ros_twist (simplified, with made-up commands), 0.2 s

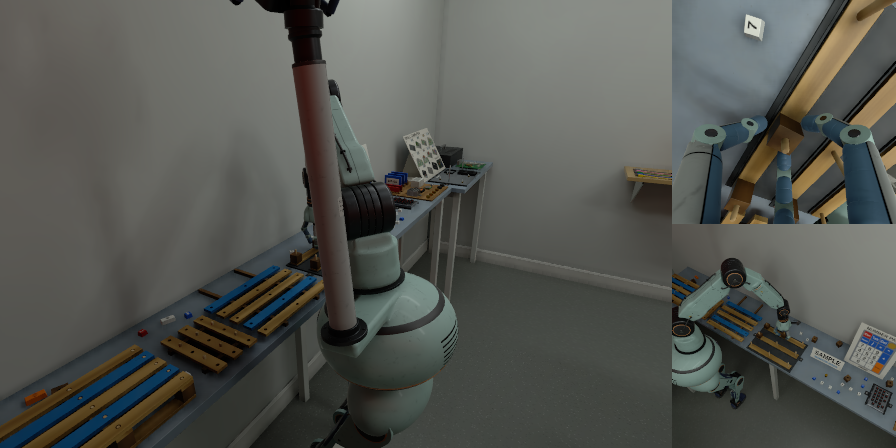R 358 -363 837, 0 -3 -100, -100 -1 0, 45, tips 0 -30 146, 27 16 146, -27 15 147. Base. Camera -400 737 1433, 49 -79 -37, -86 -52 -2

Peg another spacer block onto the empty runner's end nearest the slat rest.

twist: {linear: {x: 0.000, y: 0.000, z: 0.054}, angular: {x: 0.00, y: 0.00, z: 0.00}}
gripper: {position: 0.050}
thumb: {thumb_x: 0.000, thumb_y: -0.014, thumb_z: 0.005}
index: {index_x: 0.007, index_y: 0.006, index_z: 0.005}
middle: {middle_x: -0.011, middle_y: 0.005, middle_z: -0.001}
cmd_vel: {linear: {x: 0.000, y: 0.000}, angular: {z: 0.00}}
